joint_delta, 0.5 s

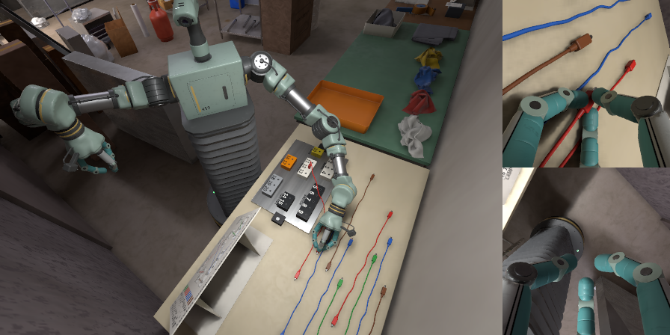R joints 132 67 -99 111 -121 144 -60, 365 -372 428, 0 0 -100, -65 -76 0, 23, tips 0 -20 147, 17 9 146, -17 9 146. L joints 52 38 -69 52 -67 39 -80, 679 253 14, 55 -58 -60, 42 -43 80, 10, tips 0 16 147, 8 -2 143, -15 -3 145. Torso joints 438. Base. Camera 899 9 947, -59 7 -80, 25 96 -10

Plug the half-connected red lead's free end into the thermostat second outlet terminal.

R501500500501500501500501t500500500i500500500m500500500 L496498503500501496497490t500499499i483503489m516502492 B500500500
